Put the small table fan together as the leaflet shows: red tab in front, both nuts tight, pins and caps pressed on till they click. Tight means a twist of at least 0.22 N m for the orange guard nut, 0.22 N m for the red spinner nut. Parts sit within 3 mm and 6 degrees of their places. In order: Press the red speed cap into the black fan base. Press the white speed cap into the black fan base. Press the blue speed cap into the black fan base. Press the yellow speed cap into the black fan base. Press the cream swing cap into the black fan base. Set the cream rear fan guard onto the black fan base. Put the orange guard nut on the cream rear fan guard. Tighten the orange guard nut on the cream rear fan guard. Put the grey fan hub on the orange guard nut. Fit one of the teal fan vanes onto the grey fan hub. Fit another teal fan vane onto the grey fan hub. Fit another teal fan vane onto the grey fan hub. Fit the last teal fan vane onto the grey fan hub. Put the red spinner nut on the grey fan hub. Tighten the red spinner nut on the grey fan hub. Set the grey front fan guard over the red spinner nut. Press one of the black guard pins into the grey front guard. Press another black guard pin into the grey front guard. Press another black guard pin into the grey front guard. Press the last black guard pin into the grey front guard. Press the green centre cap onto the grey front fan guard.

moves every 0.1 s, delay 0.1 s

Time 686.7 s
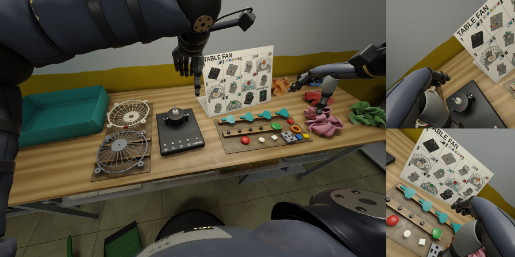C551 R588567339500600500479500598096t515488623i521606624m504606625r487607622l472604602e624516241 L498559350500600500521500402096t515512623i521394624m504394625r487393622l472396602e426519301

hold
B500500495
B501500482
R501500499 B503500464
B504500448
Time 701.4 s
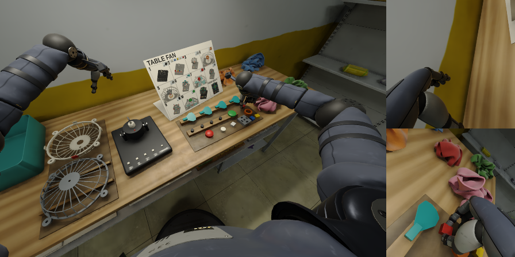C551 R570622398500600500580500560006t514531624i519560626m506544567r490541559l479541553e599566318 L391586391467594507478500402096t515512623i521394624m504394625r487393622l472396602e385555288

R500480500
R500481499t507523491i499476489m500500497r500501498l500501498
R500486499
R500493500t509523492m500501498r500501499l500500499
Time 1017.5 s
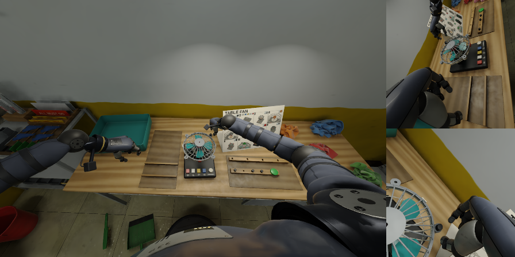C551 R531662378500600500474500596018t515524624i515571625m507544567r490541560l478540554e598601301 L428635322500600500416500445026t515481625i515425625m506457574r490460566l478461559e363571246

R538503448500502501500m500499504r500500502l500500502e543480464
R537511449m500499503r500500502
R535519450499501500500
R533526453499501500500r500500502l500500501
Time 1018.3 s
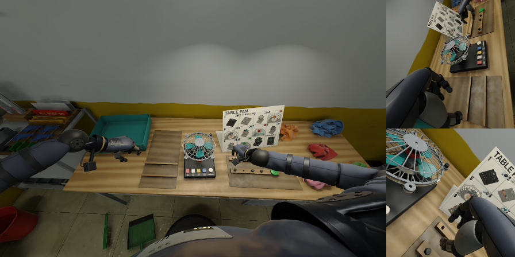C551 R560675338500600500478500598020t515522625i515571625m507543574r490541565l478540559e624587274 L428635322500600500416500445026t515481625i515425625m506457574r490460566l478461559e363571247

R506529492500501500500
R501518498r500500501
hold
hold
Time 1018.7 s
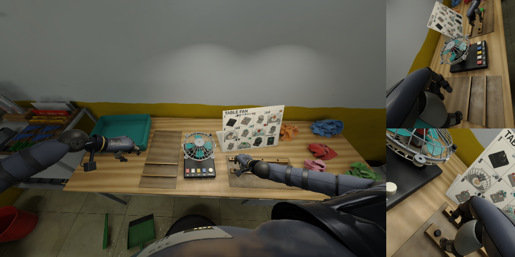C551 R564686332499600500478500598020t515522625i515571625m507543574r490541566l479539560e623591270 L428635322500600500416500445026t515481625i515425625m506457574r490460566l478461559e363571246

R500500500
R500502500t500503500i500497501
R500512501t501506499i501497500r500500499l500500499
R500523501500499499500t500502500i500498500r500499500l500501500
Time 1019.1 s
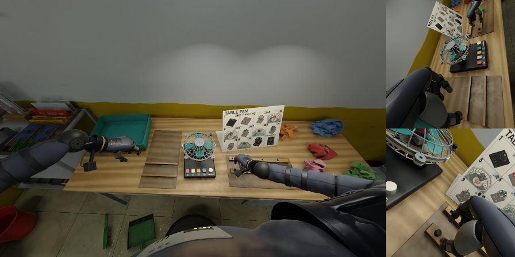C551 R564687332500600500479500598019t515523625i515571625m507543574r490541566l479539560e623592270 L428635322500600500416500445026t515481625i515425625m506457574r490460566l478461559e363571247

R500526500i500499500
R500522500e491514500
R500514500
Rr500501500l500499500
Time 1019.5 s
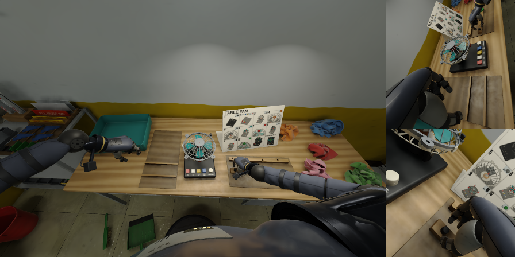C551 R564697332500600500478500597016t515525625i515569626m507543574r490540566l479540560e619598269 L428635322500600500416500445026t515481625i515425625m506457574r490460566l478461559e363571246

hold
hold
Rt500505500i500495500
Rt500506500i500494500
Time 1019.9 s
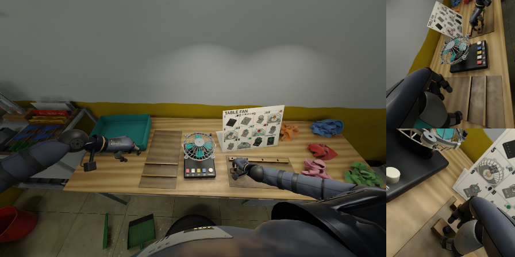C551 R564698332500600500478500597016t515525625i515569626m507543574r490540566l479539560e618599269 L428635322500600500416500445026t515481625i515425625m506457574r490460566l478461559e363571247

Rt500506500i500494500
Rt500505500i501494500
Rt500502499i500497499
Rt500507498i501492498m500500499r500500499l500501499
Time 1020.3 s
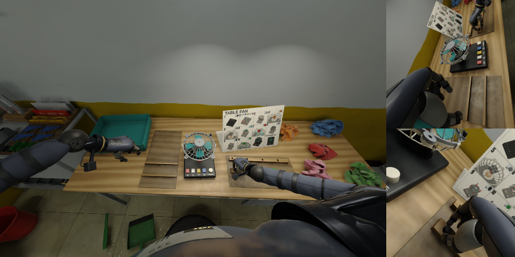C551 R564698332501600500478500597005t515532625i516562626m507543574r490540566l479539560e618599269 L428635322500600500416500445026t515481625i515425625m506457574r490460566l478461559e363571246

Rt500508498i501491498m500500497r500500497l501500498
Rt500509498i501491498l501500497
Rt501509497i501491497m500500497r500500497l501500497
Rt502511497i502489496m500500497r500500497
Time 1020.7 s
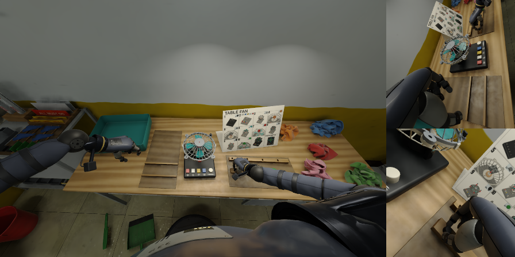C551 R564698332501600500478500597003t515534624i516560625m507543571r490540563l479539557e618599269 L428635322500600500416500445026t515481625i515425625m506457574r490460566l478461559e363571247

R500499500t502512496i502488496m500500497l500500498
R500496500t502513496i502487496m500500497r500500497l500500498
R500493500t501515496m500500497l500500498
R500489500i502486495m500500497r500500497l500501498
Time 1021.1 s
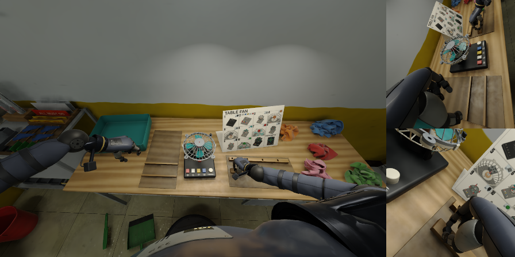C551 R564697332500600500478500597002t515534624i516559625m507544568r491540561l479539555e619599269 L428635322500600500416500445026t515481625i515425625m506457574r490460566l478461559e363571246

R500486500
R500484500t502512496i502487495m500500497r499501498l500501498
R500483500t502510497i502490497r499501498l500501498
R501485500t501508498i501492498m500501498
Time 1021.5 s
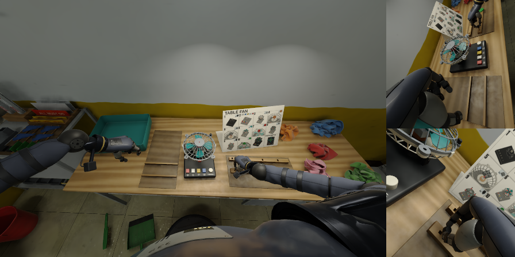C551 R564691333501600500478500598002t515534624i516559625m507544564r490541558l479540553e621595270 L428635322500600500416500445026t515481625i515425625m506457574r490460566l478461559e363571247

R500489500t501508498i501493498r500501499l500501499
R500494500t501507498r500502499
Rt501506498i501494498m499500501r500501500
Rt501504499i501495499m499500502r500500502l501500502
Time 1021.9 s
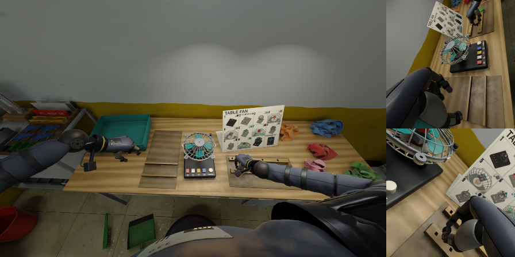C551 R564687333501600500478500598004t515534624i516560626m507545563r490542556l478541551e623592270 L428635322500600500416500445026t515481625i515425625m506457574r490460566l478461559e363571247

Ri501496499m500499503r500499503l501499502
R499498500t501507498i501493498
R494485500m500500501r500501500
R486470501500498500500t500507498r500501499
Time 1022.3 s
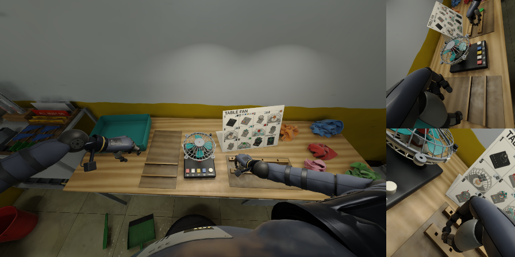C551 R563684332500600500478500597003t516534624i516560626m507544566r490542559l479541553e623591271 L428635322500600500416500445026t515481625i515425625m506457574r490460566l478461559e363571246

R470463504500496500500
R455464506500495500500t500507498i501492498
R447465507500494500500e486514520
R446466507499493500500
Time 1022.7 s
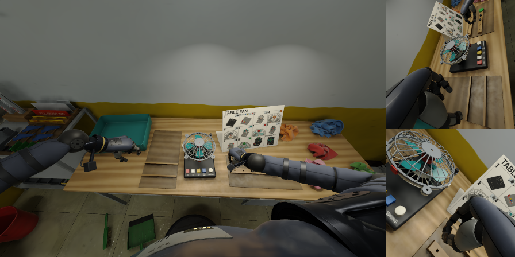C551 R549671335500600500472500596003t515534624i516560626m506544566r490542558l479540553e622590274 L428635322500600500416500445026t515481625i515425625m506457574r490460566l478461559e363571247

R444469507499493500500
R442474507500493501500t501505499i501494498
R440480508500493501500t501504499i501496498m500500501r500499501l500500501
R438486508500493500500m500500503r500499502l500500502
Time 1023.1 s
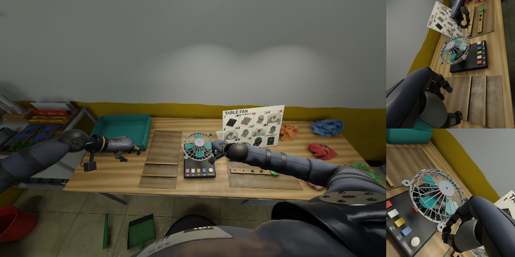C551 R525659337500600500462500593004t515533624i516559626m506544566r490542558l479540553e612600284 L428635322500600500416500445026t515481625i515425625m506457574r490460566l478461559e363571247

R437492508500492500500t500504499i500497499r500499503e450525529
R438497508500492500500t501508498i501493498e449520527
R444505507501494500500t501512496i501488496m500500499r500500499e452517520
R452514505501495501500t501515495i502484495m500500497r500501497l500500498
